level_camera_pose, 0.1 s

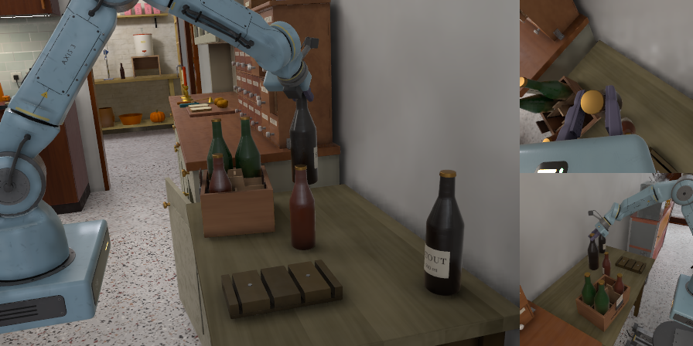R 106 126 1097, 39 62 69, 87 0 -49, 27. Base. Camera 467, -2 27 96, 100 6 0
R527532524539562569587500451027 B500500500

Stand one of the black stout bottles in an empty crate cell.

R516529532532562572591500460001
